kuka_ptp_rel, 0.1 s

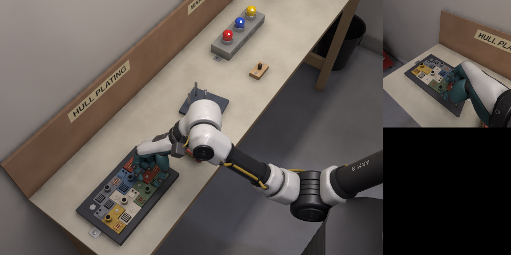R joints 24 -1 106 13 -86 23, 559 -160 58, 7 43 -90, 98 -18 -1, 15, tips 15 25 124, 16 68 125, 6 43 74, -10 40 66, -21 39 60. Torso joints 359. Base. Camera 368 270 945, 11 -56 -82, -98 -18 0

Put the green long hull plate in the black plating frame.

PTP_REL {A1 -0.49, A2 3.65, A3 2.26, A4 3.41, A5 -1.31, A6 1.69}
